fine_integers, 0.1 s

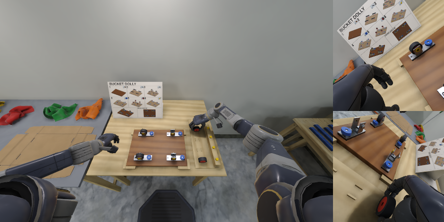R 563 -225 41, 1 0 -100, 0 100 0, 45, tips 15 17 124, 24 76 125, 7 77 125, -10 40 64, -21 39 57. L 381 302 138, 0 0 -100, -100 0 0, 42, tips 15 -18 124, 24 -75 125, 6 -76 125, -10 -40 66, -21 -40 59. Base. Head 0 49. Camera 112 1 757, 66 0 -75, 0 -100 0
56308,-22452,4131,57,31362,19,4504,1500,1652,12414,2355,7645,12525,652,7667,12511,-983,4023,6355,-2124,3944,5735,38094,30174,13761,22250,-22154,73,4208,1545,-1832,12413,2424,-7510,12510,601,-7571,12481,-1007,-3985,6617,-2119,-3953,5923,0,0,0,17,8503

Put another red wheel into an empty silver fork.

56329,-22464,4086,53,31363,13,3004,1700,3652,12014,2255,6445,12325,552,6567,12211,-983,4023,6055,-2019,3941,5554,38094,30176,13759,22252,-22155,68,4225,1528,-1821,12412,2418,-7492,12507,598,-7564,12485,-1014,-3992,6563,-2091,-3954,5923,-5,-1,-7,0,8489
